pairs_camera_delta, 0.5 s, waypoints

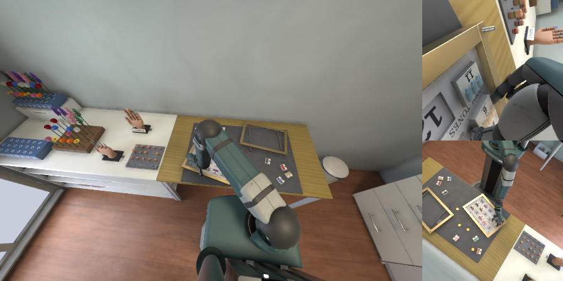R -118 123 1044, 18 4 98, -95 -27 18, 25, tips 15 19 124, 15 74 126, 6 45 64. Base. Camera 967, 0 -56 -83

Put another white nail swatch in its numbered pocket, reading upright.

position x=-1 y=-5 z=+0 grip=-16 thumb thumb_x=+0 thumb_y=+8 thumb_z=-1 index index_x=+1 index_y=-8 index_z=-1 middle middle_x=+0 middle_y=+0 middle_z=+1 | base forward=+0 left=+0 turn_left=-0.1
